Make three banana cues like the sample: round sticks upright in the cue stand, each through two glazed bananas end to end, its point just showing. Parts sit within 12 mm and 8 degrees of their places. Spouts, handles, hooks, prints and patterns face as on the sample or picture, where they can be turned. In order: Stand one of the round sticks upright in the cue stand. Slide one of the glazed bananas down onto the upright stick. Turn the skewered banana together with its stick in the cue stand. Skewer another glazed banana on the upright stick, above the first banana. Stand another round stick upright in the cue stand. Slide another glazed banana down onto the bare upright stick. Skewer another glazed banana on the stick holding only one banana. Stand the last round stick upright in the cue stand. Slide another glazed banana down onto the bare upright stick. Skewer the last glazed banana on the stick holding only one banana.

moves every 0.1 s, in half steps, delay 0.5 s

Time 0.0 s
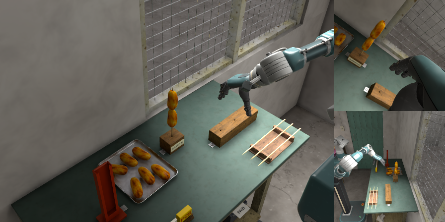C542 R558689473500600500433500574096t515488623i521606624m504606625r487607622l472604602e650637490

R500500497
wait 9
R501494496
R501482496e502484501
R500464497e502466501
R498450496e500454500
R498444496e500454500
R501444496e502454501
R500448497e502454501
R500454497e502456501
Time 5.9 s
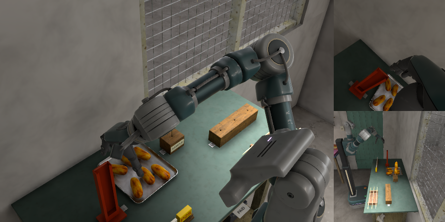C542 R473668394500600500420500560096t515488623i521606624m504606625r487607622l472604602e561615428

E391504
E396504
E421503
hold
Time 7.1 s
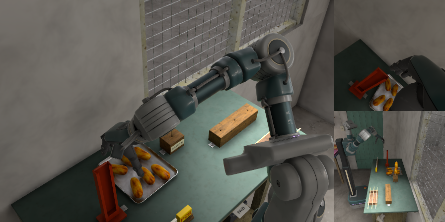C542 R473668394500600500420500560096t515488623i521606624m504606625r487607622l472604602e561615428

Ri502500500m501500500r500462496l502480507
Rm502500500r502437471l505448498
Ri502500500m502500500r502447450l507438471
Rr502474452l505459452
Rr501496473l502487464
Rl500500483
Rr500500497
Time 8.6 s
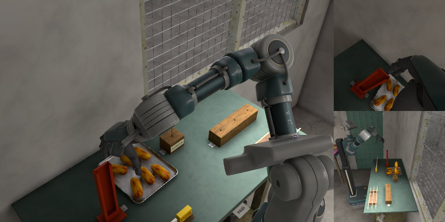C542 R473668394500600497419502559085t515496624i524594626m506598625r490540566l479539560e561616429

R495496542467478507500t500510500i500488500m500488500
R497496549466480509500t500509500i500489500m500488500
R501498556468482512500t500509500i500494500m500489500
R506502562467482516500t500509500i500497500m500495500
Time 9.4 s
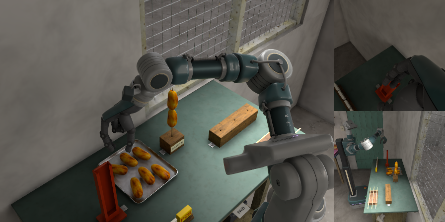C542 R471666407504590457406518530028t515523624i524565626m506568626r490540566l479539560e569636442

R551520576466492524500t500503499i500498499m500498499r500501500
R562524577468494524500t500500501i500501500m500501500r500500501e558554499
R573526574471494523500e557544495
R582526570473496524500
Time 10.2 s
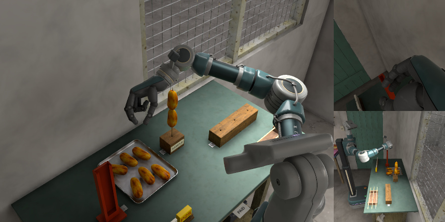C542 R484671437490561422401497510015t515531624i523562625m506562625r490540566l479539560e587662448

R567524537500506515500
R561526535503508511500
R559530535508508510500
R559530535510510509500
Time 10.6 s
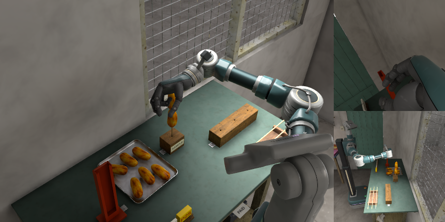C542 R503677450481546413402481511016t515531624i523562625m506562625r490540566l479539560e601670445

R554530529511510507500
R543528524512510503500
R532526519510510501500
R528522518510510501500
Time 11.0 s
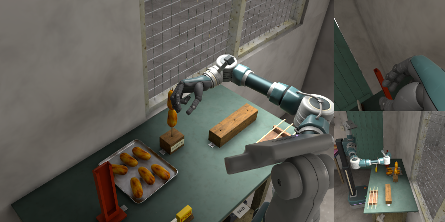C542 R516682459473544415406471515016t515531624i523562625m506562625r490540566l479539560e610674442

R528524518510510501500
R530522519510510501500
R527522516509508498500
R523520513509508496500
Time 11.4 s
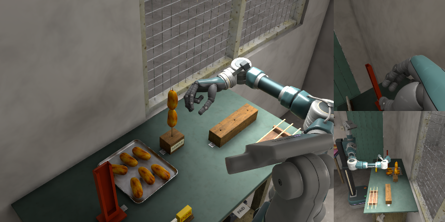C542 R526688466465550421408465519016t515531624i523562625m506562625r490540566l479539560e616676438

R522518512509508496500e510498494
R520520512509508498500e511528489
R523522513509508498500
R527522514509510498500
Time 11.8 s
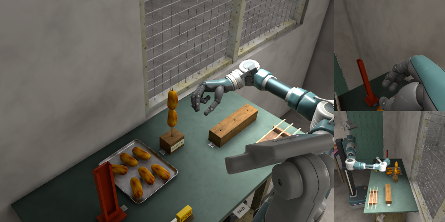C542 R531693471459555427410464523016t515531624i523562625m506562625r490540566l479539560e620675436

R534528520516514494500e511560484
R549548532522520489500e515568475
R562560544525524486500
R568562548526526482500
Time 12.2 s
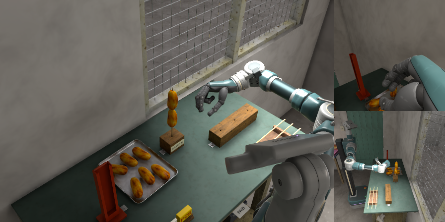C542 R535698475456560433410464526016t515531624i523562625m506562625r490540566l479539560e622675435

R568562546526526480500
R569562542525526478500
R572562541523526475500
R577560538521526475500e523508475
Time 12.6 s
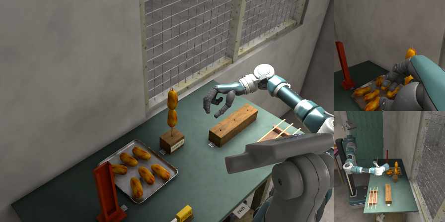C542 R543706482453569445412465532016t515531624i523562625m506562625r490540566l479539560e625687431

R582560535520524474500
R585560532516524471500
R588558526514524471500
R591556523515524469500
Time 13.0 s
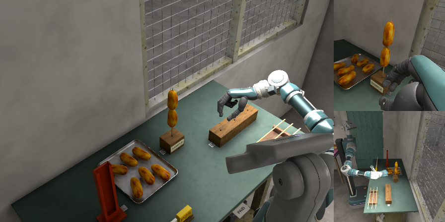C542 R558720493455583467415471543016t515531624i523562625m506562625r490540566l479539560e629695425

R595556516513524468500
R594554512511524468500
R590548506508520471500e518494478
R578540503507518475500e517490484
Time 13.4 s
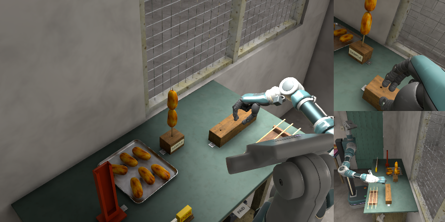C542 R575733501468593485419481555016t515531624i523562625m506562625r490540566l479539560e634697419

R560530500503514480500
R540520499502510486500
R521510498502504492500
R507504498501502496500
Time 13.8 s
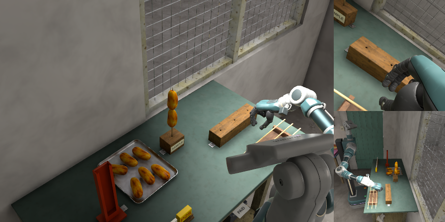C542 R595745505487599497426493567016t515531624i523562625m506562625r490540566l479539560e638699413

hold
hold
hold
hold
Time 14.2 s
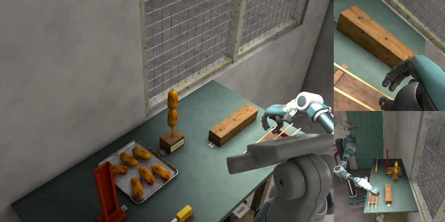C542 R607751506499600500432500573016t515531624i523562625m506562625r490540566l479539560e641697410

hold
R497496495
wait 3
R496504499
R493510502
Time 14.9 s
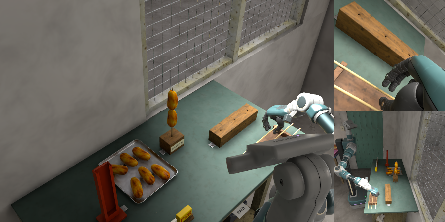C542 R608751506500600500432500573016t515531624i523562625m506562625r490540566l479539560e641697410

R488518507500498500500
R487524509
R488528507
R493526504
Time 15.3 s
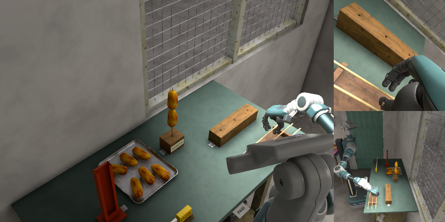C542 R607751506500600500432500573016t515531624i523562625m506562625r490540566l479539560e642697409

R496518501
R496512499
R499506498
hold
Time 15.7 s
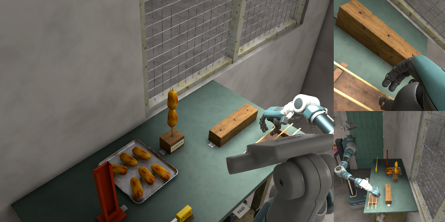C542 R605755508500600500431500573016t515531624i523562625m506562625r490540566l479539560e640698411

hold
Rt500501500i500499500m500498500
Rt500504500i500496500m500496500
Rm500496500
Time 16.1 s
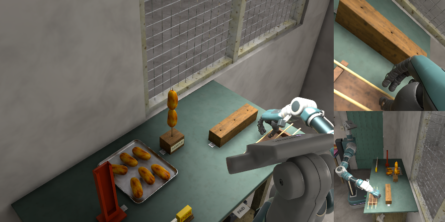C542 R605759508500600500431500573016t515531624i523562625m506562625r490540566l479539560e638699413

Rt500503500i500496500m500496500
Rt500503500i500496500m500496500
Rt500503500i500496500m500496500
Rt500503500i500496500m500495500
Rt500504500i500496500m500495500
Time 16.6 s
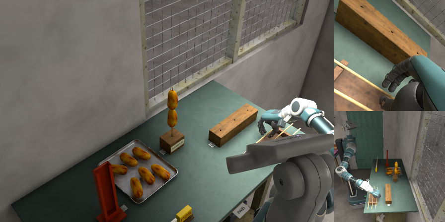C542 R605759508500600500431500573012t515533624i523560625m506560625r490540566l479539560e638699413

Rt500499500i500496500m501500500
Rt500503499i500499500m500499499r500500499
Rt500505498i500500499r500500497l500500498
Rt500507498i500499499m500497499
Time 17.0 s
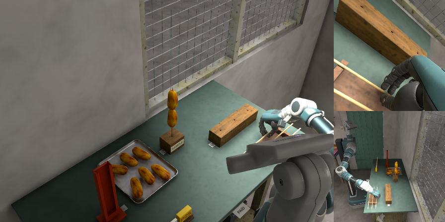C542 R605759508500600500431500573004t515536624i523555625m506555625r490540566l479539560e638699413

Rt500505499m500497499r500500497l501500497
Rr500500497
Rr500501498l500501498
Ri499498499r500501498
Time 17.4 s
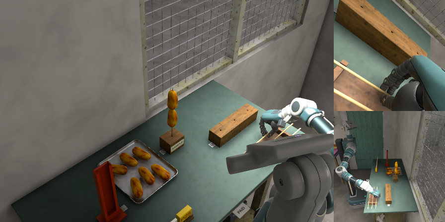C542 R605759508500600500431500573002t515536624i524553626m506554625r490540566l479539559e638699413

hold
R499496498
R499492498
R499488498
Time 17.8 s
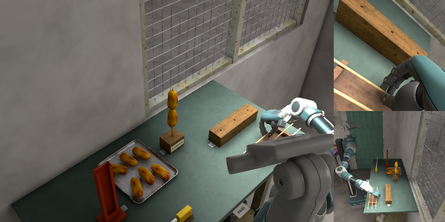C542 R605759508500600500431500573001t515537624i524554625m507554625r490540562l479539556e638699413

R499480498499502504500
R501472498498504508500
R504462501496506513500
R505456505495510519500
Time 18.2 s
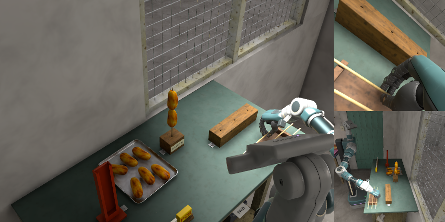C542 R605759509500600500431500573001t515537624i523554625m507553625r490541561l478540555e638699413

R505454512493514527500
R506454516491516533500e487498517
R505454520490516535500e483496522
R504456522491516533500e480496526
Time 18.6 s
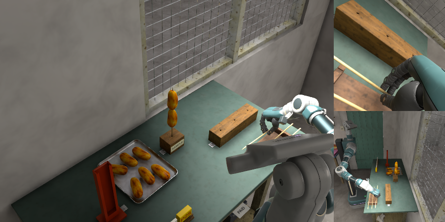C542 R605755509496600499433498574001t515537624i523554625m507553625r490541561l478540555e639699412

R504458524491516533500e477496529
R503460526491518533500
R503462526490518535500
R503462526490516535500
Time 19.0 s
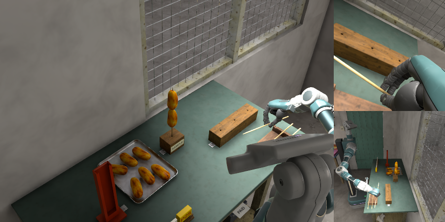C542 R605746512476597495441490580001t515537624i523554625m507553625r490541561l478540555e638699414

R503462526493516533500
R502462523491516533500
R502462521491518533500
R505462520491518533500
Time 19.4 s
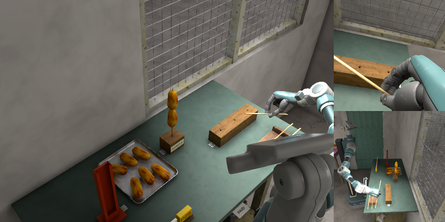C542 R606737517453588493455483588001t515537624i523554625m507553625r490541561l478540555e634698418

R505466518490518535500
R503466518490516535500t501505499
R500470515491516533500
R499472512491516533500
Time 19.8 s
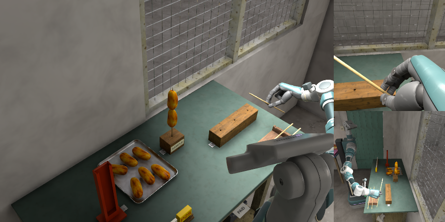C542 R606729523433574494469480593001t515537624i523554625m507553625r490541561l478540555e629697424

R497478510491516533500
R495478509490518535500
R493482509490518535500
R493486504490516535500
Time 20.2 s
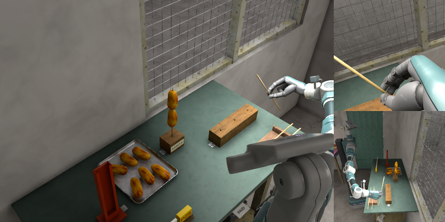C542 R607722529416555498485481597001t515537624i523554625m507553625r490541561l478540555e624696429

R489488503491516533500
R485494502491516533500
R485496500492516529500e501536480
R488498499493512525500e498528485
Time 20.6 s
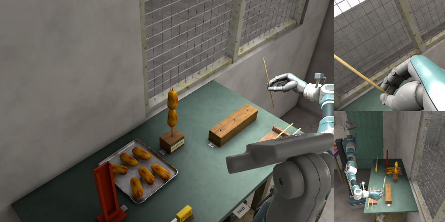C542 R606717533406534506501486599001t516537625i524554625m507553625r490541561l478540555e622697430

R491500495495510517500e498522491
R493500496498506514500e493514496
Re493504502
hold
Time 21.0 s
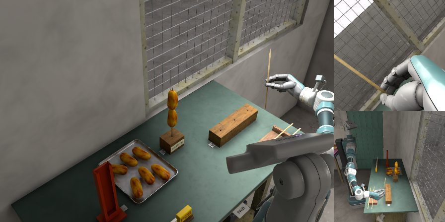C542 R604715535402512515514495599001t516537625i524554625m507553625r490541561l478540555e622704426

R497498495
hold
hold
hold
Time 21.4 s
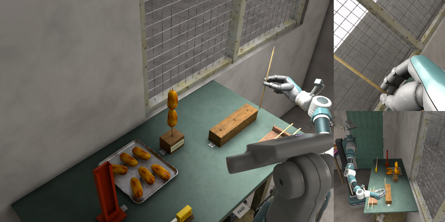C542 R603714536402500520520500598001t516537625i524554625m507553625r490541561l478540555e622710423

hold
R498496493
hold
R498498493
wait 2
R490498497
R480500499502500499500
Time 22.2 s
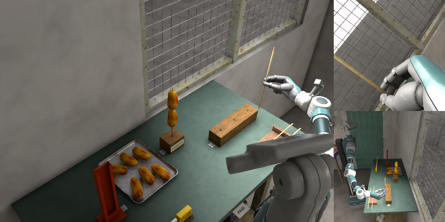C542 R602714536402500520520500598001t516537625i524554625m507553625r490541561l478540555e622711422

R464502503505500497500
R457504505505500497500
R457506505505500497500
R464508503
R475506499
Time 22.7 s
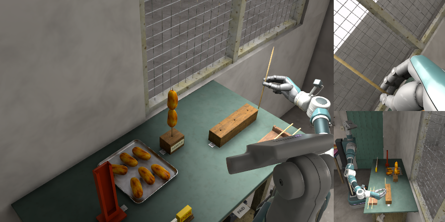C542 R601715536402500520520500598001t516537625i524554625m507553625r490541561l478540555e622711422

R486502498
R495500496
R497498495
hold
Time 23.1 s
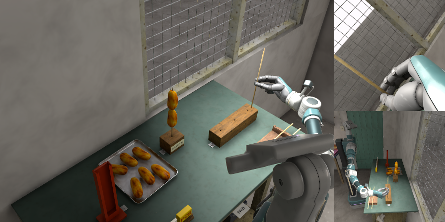C542 R593716538402501520520496598001t516537625i524554625m507553625r490541561l478540555e619713423

hold
hold
hold
hold
R501496496
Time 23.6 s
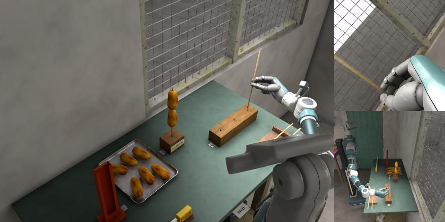C542 R591717538402501520520496598001t516537625i524554625m507553625r490541561l478540555e617715423

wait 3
R500500494
R500502494
R500506494
R499508496
R499512496
R497514495
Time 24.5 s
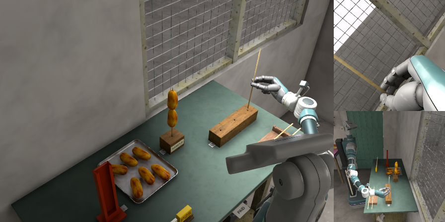C542 R591717539402501520520496598001t516537625i524554625m507553625r490541561l478540555e617714423

R498522493
R500532494
R499540496
R499542496
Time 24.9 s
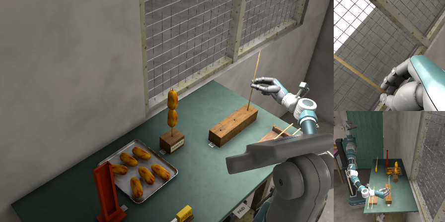C542 R591719538402501520520496598001t516537625i524554625m507553625r490541561l478540555e617715424

R499532496501500498500
R500522494t500504499i500499500m500498500
R500510494t500501500m500499500
R498504491t500499500i500501500m500501500
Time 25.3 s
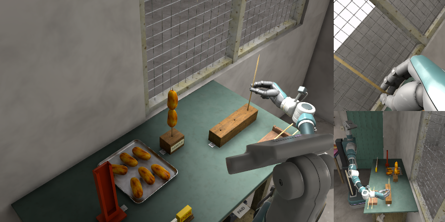C542 R591725538402501520520496598001t516537625i524554625m507553625r490541561l478540555e615716425

Rt500499500
Rt500498500i500502500m500502500
Rt500497500i500503500m500503500
Rt500495500i500506500m500508500r500500501l500500501
